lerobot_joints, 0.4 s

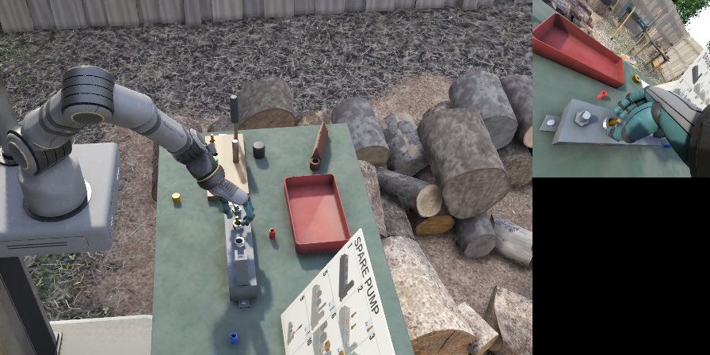R joints 45 39 51 131 66 -44 -56, 455 -16 80, -1 0 -100, 87 -49 -1, 24, tips 13 21 105, 21 57 105, 6 58 105. Torso joints 579. Base. Camera 453 -1074 1194, 5 73 -68, 100 -8 -1
{"j1.pos": 44.6, "j2.pos": 39.3, "j3.pos": 50.7, "j4.pos": 130.9, "j5.pos": 66.4, "j6.pos": -44.2, "j7.pos": -55.6, "grip.pos": 30, "thumb_x.pos": 12.6, "thumb_y.pos": 21.0, "thumb_z.pos": 104.6, "index_x.pos": 20.6, "index_y.pos": 57.1, "index_z.pos": 105.0, "middle_x.pos": 5.7, "middle_y.pos": 57.8, "middle_z.pos": 104.9, "t1.pos": 579.5, "forward.pos": 0.0, "left.pos": 0.0, "turn_left.pos": 0.0}

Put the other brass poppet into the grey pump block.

{"j1.pos": 49.5, "j2.pos": 31.9, "j3.pos": 59.0, "j4.pos": 134.9, "j5.pos": 70.8, "j6.pos": -39.0, "j7.pos": -53.4, "grip.pos": 30, "thumb_x.pos": 12.6, "thumb_y.pos": 21.1, "thumb_z.pos": 104.6, "index_x.pos": 20.4, "index_y.pos": 56.6, "index_z.pos": 105.0, "middle_x.pos": 5.8, "middle_y.pos": 57.6, "middle_z.pos": 104.9, "t1.pos": 579.6, "forward.pos": -0.1, "left.pos": -0.1, "turn_left.pos": 0.0}
